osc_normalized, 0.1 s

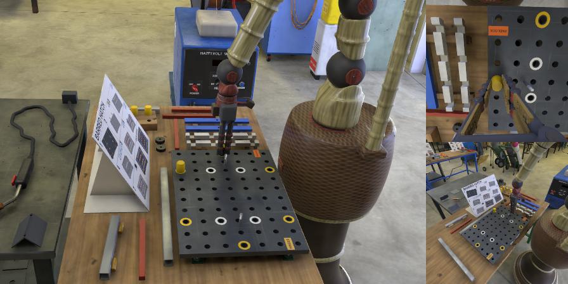R 429 26 76, 0 0 -100, -6 100 0, 26. Base. Camera 694 1383 933, -14 -84 -52, -99 12 7

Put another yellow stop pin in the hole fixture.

[0.000, 0.000, -0.006, 0.008, -0.007, 0.000, 0.42, 0.000, 0.000, 0.000]
